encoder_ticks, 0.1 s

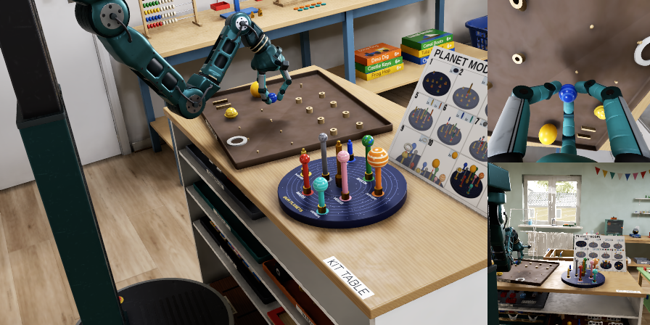R joints -19 26 109 -22 -100 -155, 519 110 76, 0 0 -100, -96 29 0, 26, tips 0 -22 152, 17 10 152, -18 10 152. Torso joints 602. Base. Camera -9 -1519 755, 22 86 -46, 94 -31 -12
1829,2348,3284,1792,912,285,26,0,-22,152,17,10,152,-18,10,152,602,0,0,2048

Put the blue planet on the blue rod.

1904,2355,3294,1794,898,265,11,0,-15,149,7,4,147,-8,4,147,602,0,0,2048
